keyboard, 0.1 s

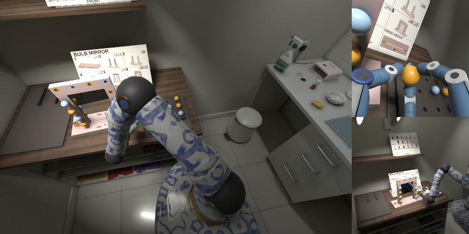R -212 609 464, 9 15 98, 100 -3 -9, 23, tips 0 -20 146, 17 9 146, -17 9 146. Base. Head -10 55. Camera 755, 0 82 57, 100 0 0

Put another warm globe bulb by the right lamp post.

> a15 r15 s2 i2 q4 l5 x15
